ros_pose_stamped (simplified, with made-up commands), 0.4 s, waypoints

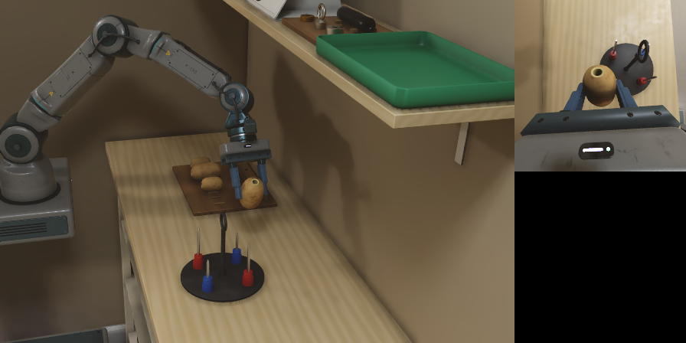R 575 -407 175, 4 -52 -85, -100 -7 0, 52. Camera 181 -1718 875, 27 86 -43, 96 -28 4
pose: {position: {x: 0.5755, y: -0.4074, z: 0.1752}, orientation: {x: 0.704, y: -0.657, z: 0.200, w: 0.184}}
gripper: {position: 0.0521}

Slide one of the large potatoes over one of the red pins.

pose: {position: {x: 0.5599, y: -0.4774, z: 0.1861}, orientation: {x: 0.551, y: -0.732, z: 0.239, w: 0.321}}
gripper: {position: 0.0470}
